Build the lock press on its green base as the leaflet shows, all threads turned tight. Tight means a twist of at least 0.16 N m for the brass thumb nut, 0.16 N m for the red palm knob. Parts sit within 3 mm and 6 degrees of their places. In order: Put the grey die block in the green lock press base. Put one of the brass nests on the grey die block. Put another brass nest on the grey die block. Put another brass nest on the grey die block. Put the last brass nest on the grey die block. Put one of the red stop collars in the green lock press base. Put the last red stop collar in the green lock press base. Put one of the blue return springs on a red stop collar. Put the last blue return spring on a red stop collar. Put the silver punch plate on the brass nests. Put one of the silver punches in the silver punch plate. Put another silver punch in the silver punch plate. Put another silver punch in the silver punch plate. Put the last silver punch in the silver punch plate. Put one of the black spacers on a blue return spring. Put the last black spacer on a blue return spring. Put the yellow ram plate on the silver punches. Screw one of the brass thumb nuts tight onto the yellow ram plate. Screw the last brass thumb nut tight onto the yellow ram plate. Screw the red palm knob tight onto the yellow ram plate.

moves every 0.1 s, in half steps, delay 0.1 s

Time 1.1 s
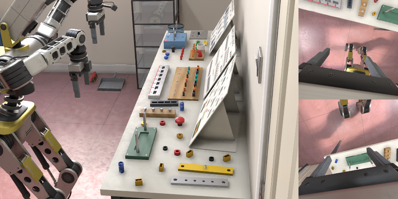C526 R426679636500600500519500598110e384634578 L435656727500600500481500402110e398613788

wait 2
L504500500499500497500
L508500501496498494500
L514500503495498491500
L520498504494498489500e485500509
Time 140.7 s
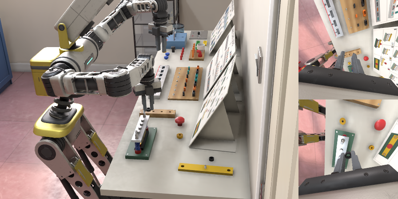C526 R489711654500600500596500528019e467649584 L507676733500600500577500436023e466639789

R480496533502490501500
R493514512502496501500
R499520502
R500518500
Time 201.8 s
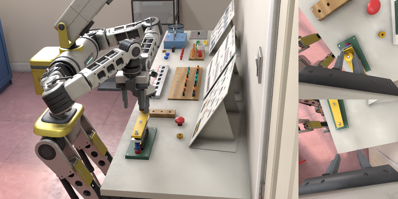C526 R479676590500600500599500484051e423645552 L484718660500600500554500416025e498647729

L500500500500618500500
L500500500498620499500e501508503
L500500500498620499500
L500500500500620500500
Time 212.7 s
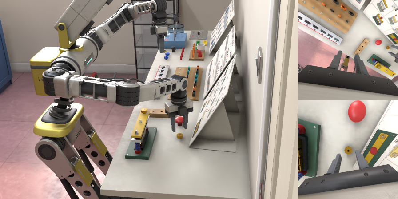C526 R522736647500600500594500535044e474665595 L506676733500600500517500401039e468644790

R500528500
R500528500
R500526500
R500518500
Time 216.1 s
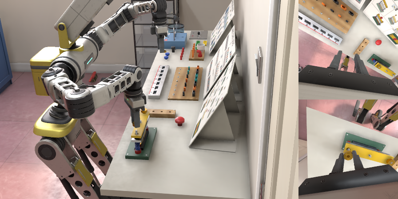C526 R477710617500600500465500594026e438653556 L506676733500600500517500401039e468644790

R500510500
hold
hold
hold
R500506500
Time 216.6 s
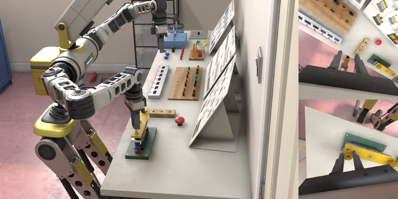C526 R477712617500600500465500594026e438654556 L506676733500600500517500401039e468644790

R501512498
R501512498
R500512500
R500512500
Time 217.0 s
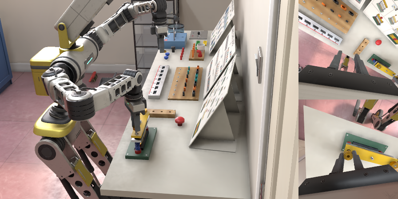C526 R477714616500600500465500594026e438655556 L506676733500600500517500401039e468644790

R498518499
R498520499
R500510500
L500498500
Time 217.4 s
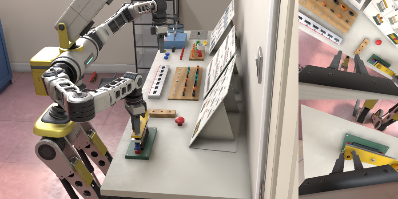C526 R477717617500600500465500594026e439656556 L506676733500600500517500401039e468644790

hold
hold
hold
R501502498500548500500e498490499
R500502500500594500500
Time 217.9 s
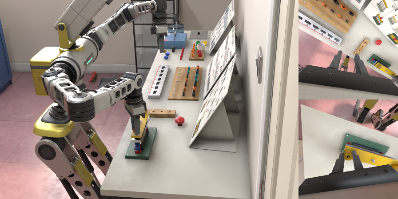C526 R477717617500600500469500595025e439656556 L506676733500600500517500401039e468644790

R500502500500612500500
R500502500500614500500
R501502498500614500500
R501502498500614500500e498494499
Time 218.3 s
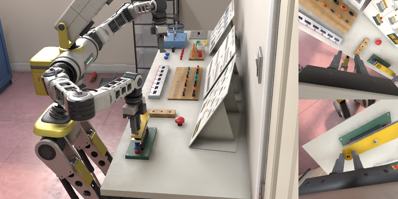C526 R477717617500600500549500587025e439655556 L506676733500600500517500401039e468644790

R501502498500614500500
R501502498500614500500
R499500497500616500500
R499500497500616500500
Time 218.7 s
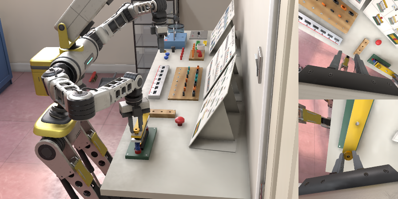C526 R477717617500600500595500531025e439655556 L506676733500600500517500401039e468644790

R499500497500614500500e498496499
R499500497500614500500
R499500497500614500500
R498500499500610500500
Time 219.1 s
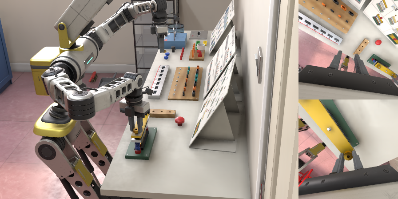C526 R478717617500600500580500440025e439655556 L506676733500600500517500401039e468644790

R496500498500584500500e496492498
R496500498500554500500
R496500498500540500500
R496500498500538500500
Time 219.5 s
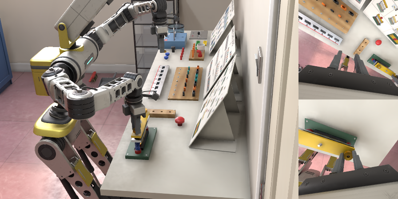C526 R478717617500600500536500407025e439654556 L506676733500600500517500401039e468644790

R496500498499538502500
R496500498499544502500
R496500498500570500500
R496500498500598500500
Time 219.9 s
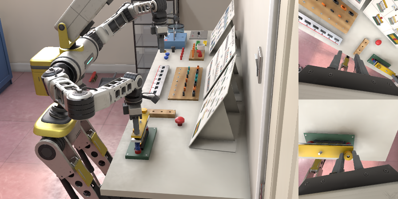C526 R478717617501600500503500400025e439654556 L506676733500600500517500401039e468644790

R496500500499610502500e502496501
R497500501501612503500
R497500501502614501500
R497500501502614501500e498498499
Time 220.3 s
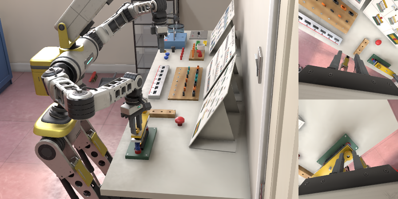C526 R478717617500600500429500429025e439654556 L506676733500600500517500401039e468644790

R497500501502614501500
R497500501502598501512
R497500501502516501500
R499500502500430500500e500496500
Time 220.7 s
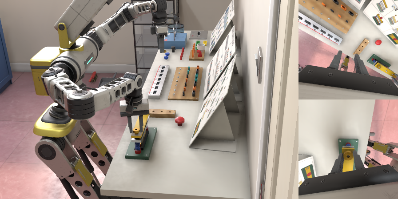C526 R477717617500600500400500492029e439654556 L506676733500600500517500401039e468644790

R502500501500388500500
R500500500500380500500
R498500499500382500500
R500500500500382500500e500498500
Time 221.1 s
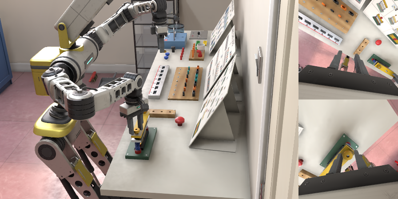C526 R477717617500600500436500423037e439654556 L506676733500600500517500401039e468644790

R500500500500380500500
R502500501500380500500
R501500498500382500500e500500500
R500500500500382500500
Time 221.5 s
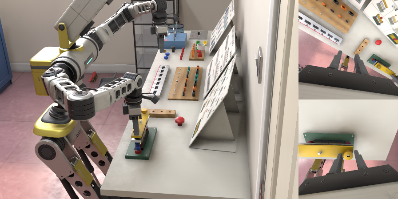C526 R477717617500600500520500402037e439655556 L506676733500600500517500401039e468644790

R500500500500380500500
R500500500500380500500
R500500500500382500500e497498497
R500500500500382500500
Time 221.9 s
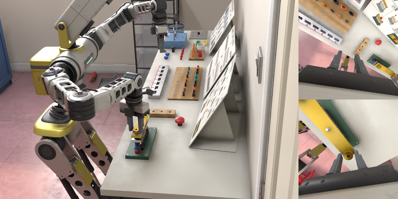C526 R477717617500600500589500454037e439655556 L506676733500600500517500401039e468644790

R500500500500380500500
R500500500500380500500e498498499
R500500500500380500500
R500500500500382500500
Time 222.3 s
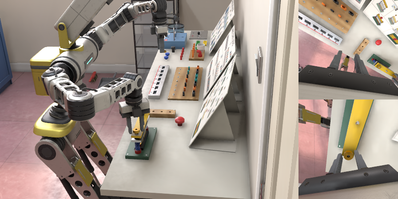C526 R477717617500600500591500541037e439655556 L506676733500600500517500401039e468644790

R500500500500382500500
R500500500500380500500e500498500
R500500500500380500500
R500500500500382500500
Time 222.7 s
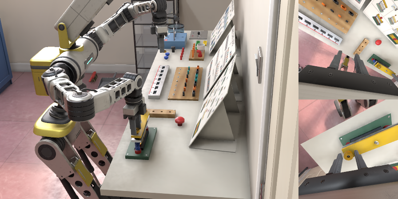C526 R477717617500600500525500597037e438655556 L506676733500600500517500401039e468644790

R500500500500382500500
R500500500498388499500e502498501
R500500500498430499500
R500500500500476500500
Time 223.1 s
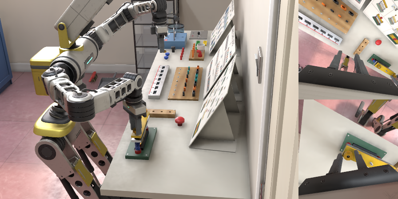C526 R477717617500600500446500584037e439656556 L506676733500600500517500401039e468644790

hold
R500500500500500500500
R500500500500508500463
R500500500500550500500
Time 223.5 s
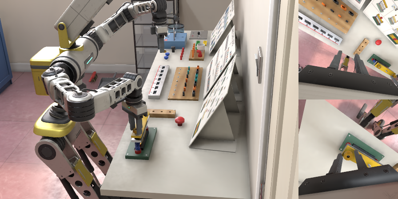C526 R477717617500600500442500582037e439656556 L506676733500600500517500401039e468644790

R500500500500594500500
R500500500500616500500e500496500
R500500500500620500500
R500500500500620500500
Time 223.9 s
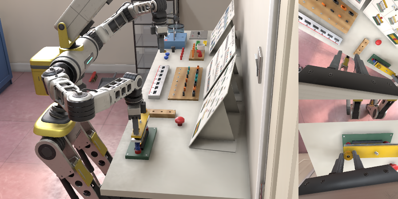C526 R477717617500600500508500600027e439656556 L506676733500600500517500401039e468644790

R500500500500618500500e500496500
R500500500500618500500
R500500500500620500500
R498500499500620500500e497498497
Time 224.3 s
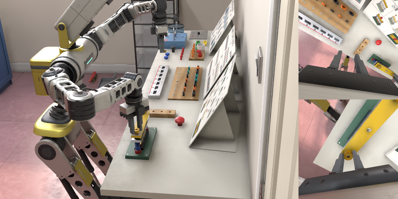C526 R477717617500600500583500556027e439655556 L506676733500600500517500401039e468644790

R498500499500620500500
R498500499500620500500
R498500499500618500500e498494499
R498500499500618500500
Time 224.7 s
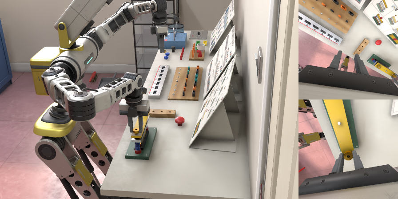C526 R477717617500600500598500481027e439655556 L506676733500600500517500401039e468644790

R498500499500620500500
R498500499500620500500
R498500499500620500500e498494499
R498500499500620500500
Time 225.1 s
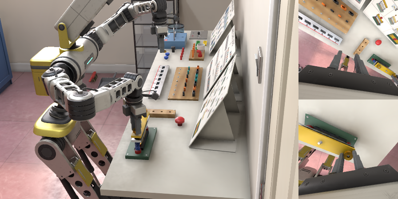C526 R478717617500600500537500407027e439655556 L506676733500600500517500401039e468644790

R498500499500618500500
R498500499500618500500
R498500499500620500500
R498500499500620500500e498492499
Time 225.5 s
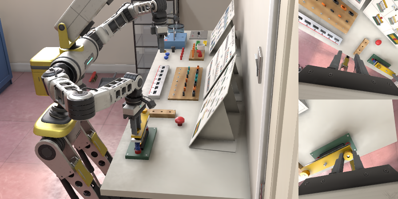C526 R478717617500600500460500408027e439655556 L506676733500600500517500401039e468644790

R498500499500618500500
R497500501500618500500
R497500501500604500510
R497500501500520500500
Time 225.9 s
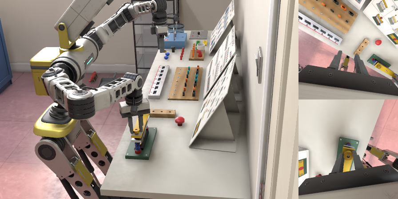C526 R477717617500600500401500483028e439654556 L506676733500600500517500401039e468644790

R500500500500430500500e500496500
R503500499500390500500
R502500501500382500500
R500500500500380500500
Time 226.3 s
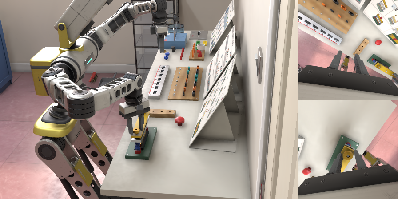C526 R477718617500600500420500440037e439654556 L506676733500600500517500401039e468644790

R500500500500380500500e497498497
R500500500500380500500
R500500500500380500500
R500500500500382500500
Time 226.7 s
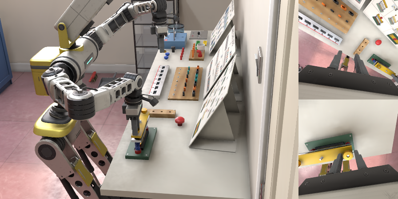C526 R477718617500600500498500400037e439654556 L506676733500600500517500401039e468644790

R500500500500382500500e497498497
R500500500500380500500
R500500500500380500500
R500500500500382500500
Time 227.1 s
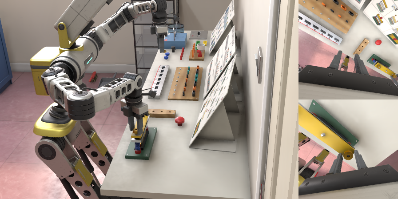C526 R477717617500600500577500436037e439655556 L506676733500600500517500401039e468644790

R500500500500382500500e501496503
R500500500500380500500
R500498500500380500500
R500500500500382500500
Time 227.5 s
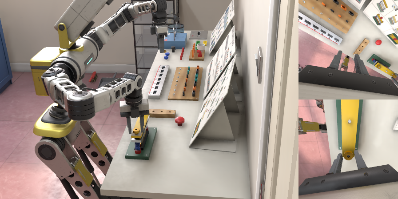C526 R477717617500600500598500520037e439655556 L506676733500600500517500401039e468644790

R500502500500382500500e500498500
R500500500500380500500
R500498500500380500500
R500500500500382500500
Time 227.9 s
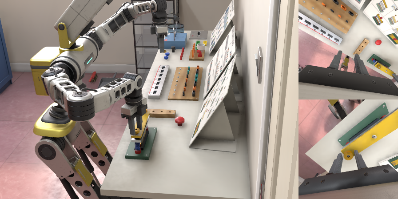C526 R477717617500600500545499589037e438655556 L506676733500600500517500401039e468644790

R500500500498382499500e502500501
R500500500498380499500
R500500500500388500500
R500500500500432500500
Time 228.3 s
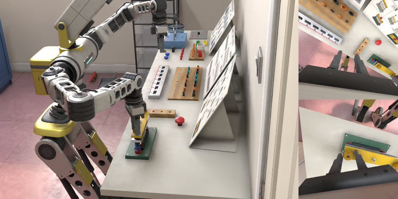C526 R477717617500600500459500591037e439656556 L506676733500600500517500401039e468644790

R500500500500476500500
R500500500
hold
R500500500500508500463
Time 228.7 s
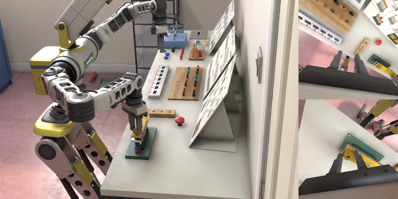C526 R477717617500600500442500581037e438656556 L506676733500600500517500401039e468644790

R500500500500550500500e501490503
R500500500500594500500
R500500500500616500500
R500500500500620500500
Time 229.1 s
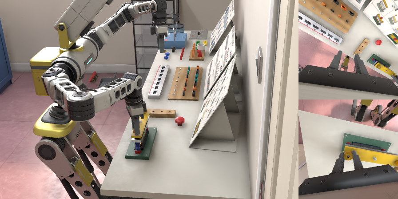C526 R477717617500600500485500599025e438655556 L506676733500600500517500401039e468644790

R500500500500620500500
R500500500500618500500e500492500
R500500500500618500500
R500500500502620501500
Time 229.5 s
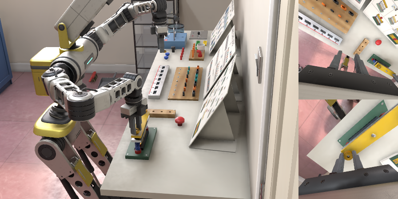C526 R477718617500600500568500573025e439655556 L506676733500600500517500401039e468644790

R498500499502620501500
R499500497500620500500e498496499
R499500497500620500500
R498500499500620500500
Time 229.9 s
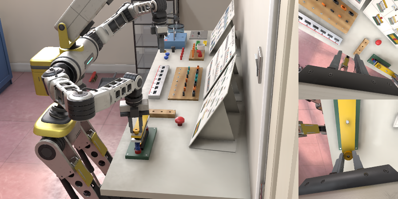C526 R477718617500600500600500504025e439655556 L506676733500600500517500401039e468644790

R498500499500618500500
R498500499500618500500e497496497
R498500499500620500500
R498500499502620501500
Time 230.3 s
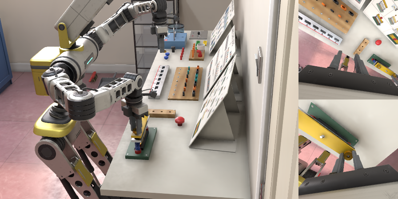C526 R477718617500600500556500417025e439655556 L506676733500600500517500401039e468644790

R498500499502618501500e496494498
R498500499500618500500
R498500499500620500500
R498500499500620500500
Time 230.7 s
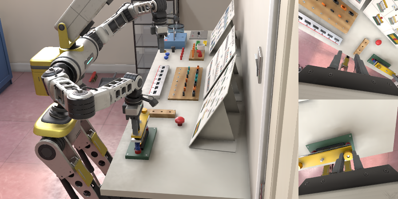C526 R478718617500600500471500404025e439654556 L506676733500600500517500401039e468644790

R498500499500620500500
R498500499500620500500e500498500
R497500501500618500500
R497500501500602500512
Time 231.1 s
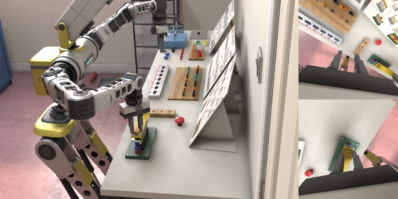C526 R477718617500600500407500463025e439655556 L506676733500600500517500401039e468644790

R497500501500520500500e497496497
R500500500500430500500
R502500501500388500500
R502500501500382500500e500498500
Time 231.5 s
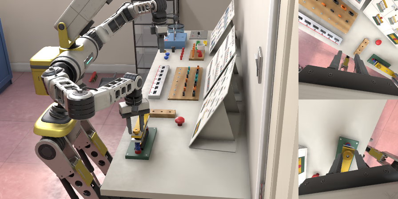C526 R477718617500600500409500458037e439654556 L506676733500600500517500401039e468644790

R500500500500382500500
R500500500500380500500
R500500500500380500500
R500500500500382500500e497498497
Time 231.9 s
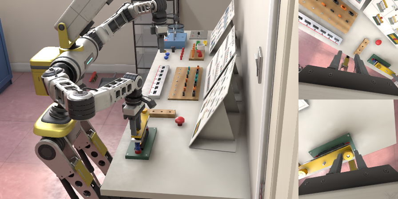C526 R477718617500600500476500403037e439655556 L506676733500600500517500401039e468644790

R500500500500382500500
R500500500500380500500
R500500500500380500500
R500500500500382500500e497498497
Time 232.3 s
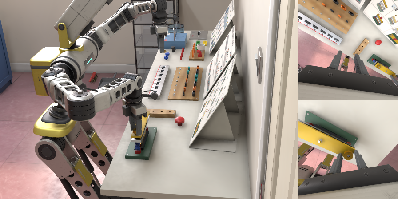C526 R477718617500600500561500421037e439655556 L506676733500600500517500401039e468644790

R500500500500382500500
R500500500500380500500
R500500500500380500500e501498503
R501500498500382500500
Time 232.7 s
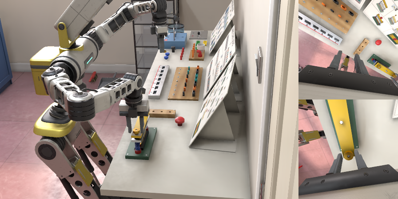C526 R477718617500600500599500486037e439655556 L506676733500600500517500401039e468644790

R500500500500382500500
R500500500500380500500
R500500500500380500500e500498500
R500500500500382500500
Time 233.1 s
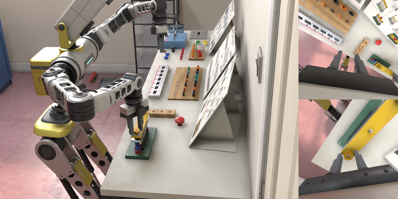C526 R477718617500600500564500577037e439656556 L506676733500600500517500401039e468644790

R500500500500382500500
R500500500500380500500
R500500500498380499500e502498501
R500500500498390499500
